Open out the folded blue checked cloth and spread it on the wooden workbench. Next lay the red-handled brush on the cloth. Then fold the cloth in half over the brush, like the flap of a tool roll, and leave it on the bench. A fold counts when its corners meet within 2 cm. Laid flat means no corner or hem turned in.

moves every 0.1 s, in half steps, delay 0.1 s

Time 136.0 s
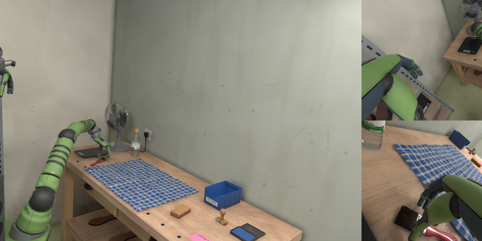C512 R376696772496600501594504467056t515505646i523576643m506576644e346634683 L267575665500600499520500402118t515527641i523390644m506390644e244597593

hold
hold
Rm500501500
hold
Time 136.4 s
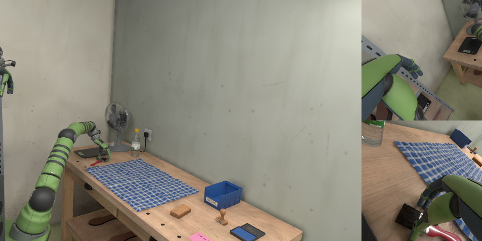C512 R376698772496600502594504467056t515505646i523576643m506576643e346634683 L267575665500600500520500402118t515527641i523390644m506390644e244597593

Ri500500501
Rt500502500i500499501m500498500
Rt500505500i500496500m500495500
Ri500495500
Rt500505500m500495500
Rt499505500i500495500m500495500
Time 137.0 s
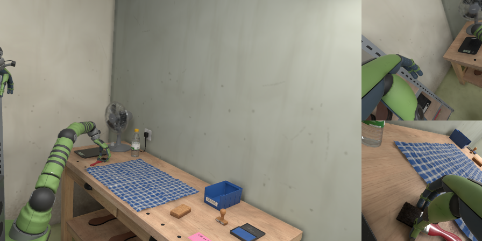C512 R377698772497600502594504467045t516512646i523573644m506571643e346634683 L267575665500600500520500402118t515527641i523390644m506390644e244597593

Rt499505500i500495500m500495500
Rt499500500i500495500m499500500
Rt500499500i500495500m500501500
Rt500505501i499498500m500498500
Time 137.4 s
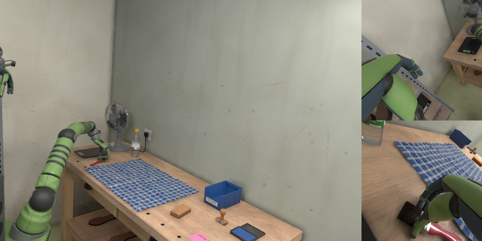C512 R377698772496600502594504467041t515513646i524569644m506569644e346634683 L267575665500600500520500402118t515527641i523390644m506390644e244597593

Rt501512501i499496499m500496499
Rt501518501i499493498m500494498
hold
Ri499492498m500494498
hold
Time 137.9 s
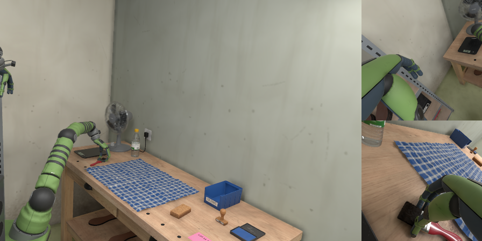C512 R376698772496600502594504467037t515516647i523569644m506569644e346634683 L267575665500600500520500402118t515527641i523390644m506390644e244597593

hold
R504474491500488500500
R511450481500478500500
R523438458500466500500
R538448434500460500500t501513500i499493498m500494499
R549470414500456500500t500508499i500494499m500494500
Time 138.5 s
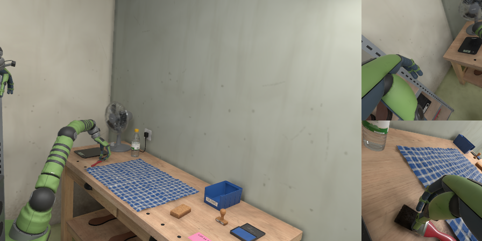C512 R379691768496600501598504479017t516530647i522561642m506563642e349624674 L267575665500600499520500402118t515527641i523390644m506390644e244597593

R557486401500456500500t500507499i500494499m500494500
R549496408500462500500t499497499i501502503m500499502
R531500439500476500500t499500499i501501503m500498502
R513500471500488500500t499501499i501500502m500497501
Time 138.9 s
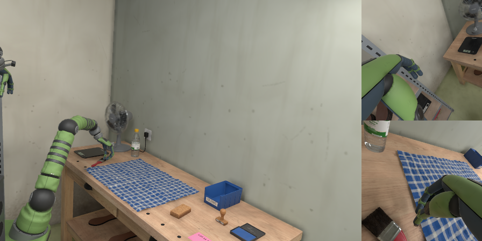C512 R387689754496600500600504502010t515534646i523558643m506559643e357611657 L267575665500600499520500402118t515527641i523390644m506390644e244597593

Ri500495500m500495500
Rt500503500i500495500m500494500
Rt500502500i500495500m500495500
R497498501500502500500t500491501i500501500m500501500
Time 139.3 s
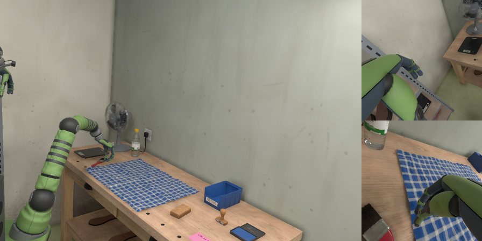C512 R388689752496600500600504505001t515537646i523554644m506552644e358611655 L267575665500600499520500402118t515527641i523390644m506390644e244597593

R491498509500506500500t500484501i500507500m500509500
R486498518500512500500t500480501i500513500m500514500
R479498523500516500500t500481500i500516500m500514500
R478500525500518500500t500482499i500516500m500515500
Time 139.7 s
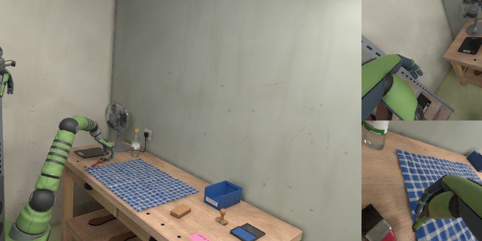C512 R387689754495600500600505501028t515520647i523563644m506562644e356612659 L267575665500600500520500402118t515527641i523390644m506390644e244597593

R477500527500518500500i500511500m500512500
R479500528501518498500
R477498527500518500500
R477500527500518500500
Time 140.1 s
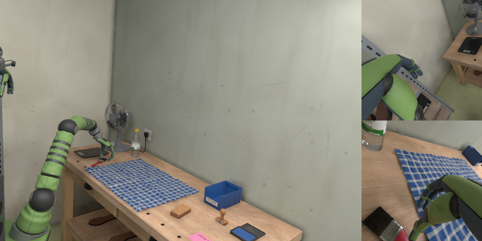C512 R383690759496600500600504491056t515505646i523576644m506576644e352617665 L267575665500600500520500402118t515527641i523390644m506390644e244597593

R477500527500518500500
R477500527500518500500
R477502527500518500500
R479506523500518500500
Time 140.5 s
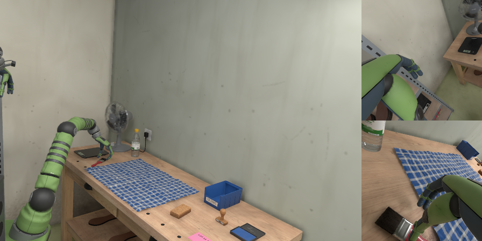C512 R380690763496600501598504481057t515505646i523576644m506577644e348622672 L267575665500600500520500402118t515527641i523390644m506390644e244597593

R482514521500514500500
R486520516501510498500
R491526509500506500500
R494530504
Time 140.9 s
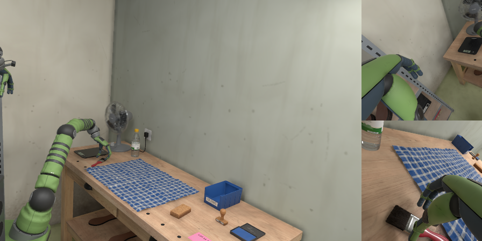C512 R377693767496600501596504473057t515505646i523576644m506577644e346627677 L267575665500600500520500402118t515527641i523390644m506390644e244597593

R498530499
R499526497
R499516497
hold
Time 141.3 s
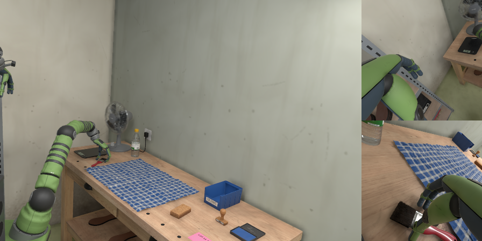C512 R377698767496600501596504472057t515505646i523576644m506577644e346628678 L267575665500600500520500402118t515527641i523390644m506390644e244597593

hold
Rt500503500i500496500m500496500
Rt500504500i500495500m500495500
Rt500505500m500495500
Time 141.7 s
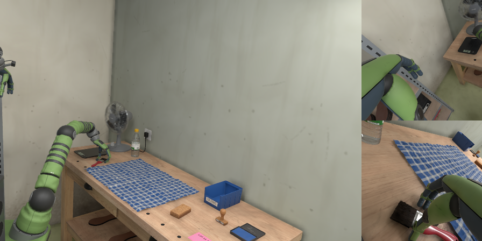C512 R377698767496600501596504472051t515507646i523574644m506573644e346628678 L267575665500600500520500402118t515527641i523390644m506390644e244597593

Rt500505500i500495500m500495500
Rt500505500i500495500m500495500
Rt500505500m500495500
Rt500505500i500496500m500495500
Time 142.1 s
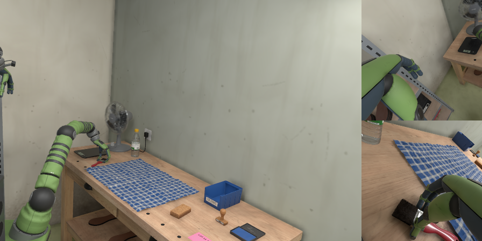C512 R377698767496600501596504472040t515514646i523569644m506568644e346628678 L267575665500600500520500402118t515527641i523390644m506390644e244597593

Rt500499500i500499500m500500499
Rt500503500i499498499m500498499
Rt500507501i499496499m500497499
Rt500511501i499495499m500496499
hold
Ri500495499
Rm500496499
hold
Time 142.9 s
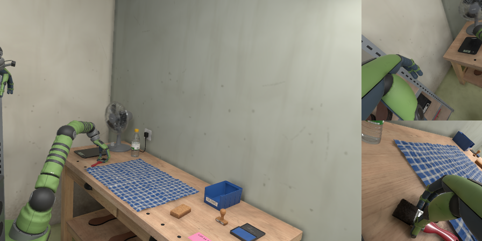C512 R377698767496600501596504472038t515515647i523568643m506568644e346628678 L267575665500600500520500402118t515527641i523390644m506390644e244597593

hold
R482500486500516500500
R466498474501532498500t501508501i499496499
R452498466500544500500t501507501
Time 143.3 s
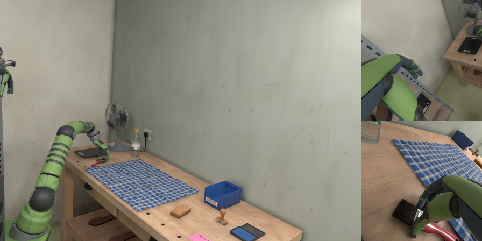C512 R375698766496600501594504466037t515515647i523568643m506568644e345628678 L267575665500600500520500402118t515527641i523390644m506390644e244597593

R446498463500548500500i499497499m500497499
R447496461500548500500
R446496459500546500500t500507500
R442496453500538500500t500506500
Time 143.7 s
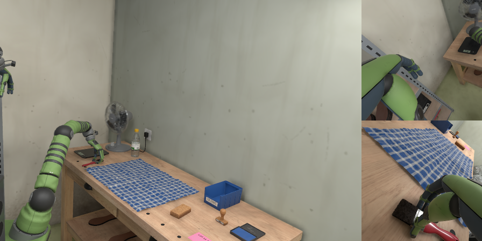C512 R366698760497600503581505442038t515515647i523568643m506568644e341628678 L267575665500600499520500402118t515527641i523390644m506390644e244597593

R440496447498530499500i500497500
R439496445498522499500
R442498444498518499500
R449498451500514500500
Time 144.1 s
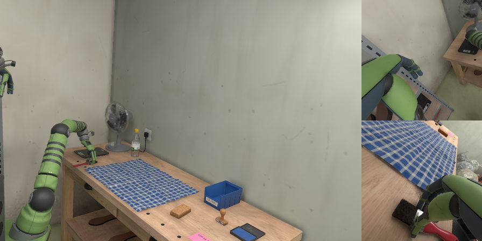C512 R357698752497600503572504430037t515516646i523568644m506568644e338624674 L267575665500600499520500402118t515527641i523390644m506390644e244597593

R459498460500512500500
R474498475
hold
hold
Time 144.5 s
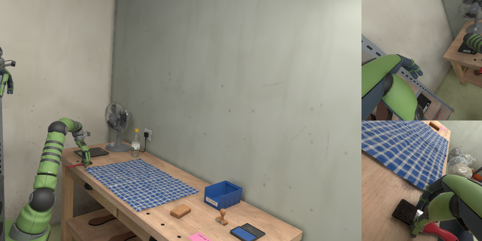C512 R352698747498600503568504427037t515516646i523568644m506568644e336621670 L267575665500600499520500402118t515527641i523390644m506390644e244597593

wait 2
Rt500502501i500499500m500499500
Rt500499500i500499500m500499500
Ri500501500m500501500
Rt500499500i500502500m500502500
